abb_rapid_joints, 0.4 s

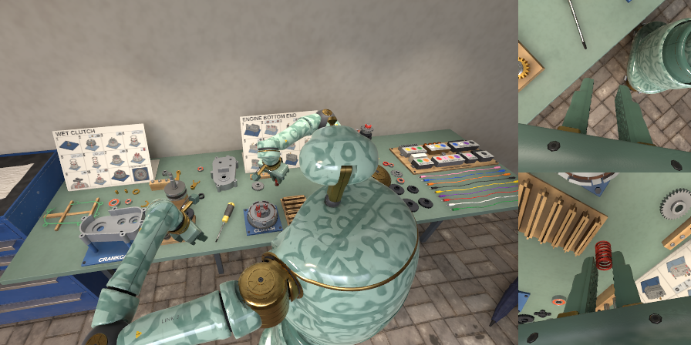R joints 110 32 -93 122 -135 136 118, 393 -165 185, 6 -34 -94, 99 17 0, 17. L joints 89 67 -72 124 133 -94 -5, 403 212 172, 1 -41 -91, -100 0 0, 25. Torso joints 304. Base. Camera -66 392 865, 53 -52 -67, -71 -71 -1
T_ROB_R: MoveAbsJ [110.4,32.2,-93.2,121.9,-134.9,136.3,117.8], vmax, fine, tool0;
T_ROB_R: g_MoveTo 17.0;
T_ROB_L: MoveAbsJ [88.5,67.0,-72.5,124.2,132.6,-94.1,-5.1], vmax, fine, tool0;
T_ROB_L: g_MoveTo 24.9;
Set_torso [304.1];
Set_base [0.0,0.0,0.0];

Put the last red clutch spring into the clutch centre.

T_ROB_R: MoveAbsJ [106.9,25.6,-92.5,120.5,-136.1,136.2,123.5], vmax, fine, tool0;
T_ROB_R: g_MoveTo 0.0;
Set_base [-0.1,-0.1,0.0];
